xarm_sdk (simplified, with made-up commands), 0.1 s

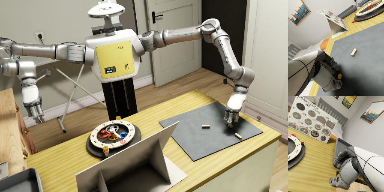R 522 -417 209, 0 0 -100, 100 0 0, 38, tips 14 23 134, 26 78 135, 7 78 136, -11 43 71. L 688 452 43, 0 0 -100, -65 76 0, 31, tips 15 -27 134, 25 -74 136, 6 -74 135, -11 -44 71. Base. Camera 1544 -125 762, -86 17 -48, 25 96 -11
right.set_servo_cartesian([522.3, -416.5, 209.2, 179.8, -0.2, 90.3])
right.set_gripper_position(314)
right.move_thumb(14.1, 23.3, 134.1)
right.move_index(25.8, 77.8, 135.3)
right.move_middle(6.8, 77.8, 135.7)
right.move_ring(-10.9, 43.3, 71.2)
left.set_servo_cartesian([688.1, 452.1, 42.7, -180.0, -0.3, -139.3])
left.set_gripper_position(250)
left.move_thumb(14.7, -27.4, 134.4)
left.move_index(25.2, -74.3, 135.5)
left.move_middle(6.3, -74.0, 135.3)
left.move_ring(-10.9, -43.9, 70.8)
base.move(0.0, 0.0, 0.0)

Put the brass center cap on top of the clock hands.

right.set_servo_cartesian([522.1, -416.9, 209.1, 179.8, -0.3, 90.2])
right.set_gripper_position(315)
right.move_thumb(14.3, 23.3, 134.1)
right.move_index(25.8, 78.1, 135.3)
right.move_middle(6.8, 78.6, 135.6)
right.move_ring(-10.8, 43.3, 70.5)
left.set_servo_cartesian([688.1, 451.9, 41.1, -179.9, -0.2, -139.4])
left.set_gripper_position(254)
left.move_thumb(14.4, -27.5, 134.4)
left.move_index(25.2, -74.2, 135.5)
left.move_middle(6.3, -74.1, 135.2)
left.move_ring(-10.8, -43.7, 70.2)
base.move(-0.1, -0.1, 0.0)
